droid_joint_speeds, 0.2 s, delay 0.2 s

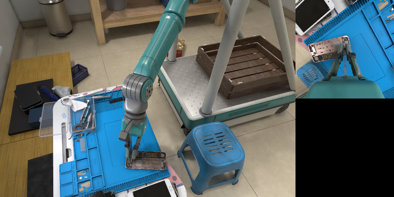R joints -46 35 34 7 -45 -16, 801 547 38, 22 36 -91, 85 -53 0, 7. Camera 859 895 673, -21 -66 -72, -95 30 1

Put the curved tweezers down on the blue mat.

[0.00, -0.02, 0.06, 0.00, -0.04, 0.00, 0.91]
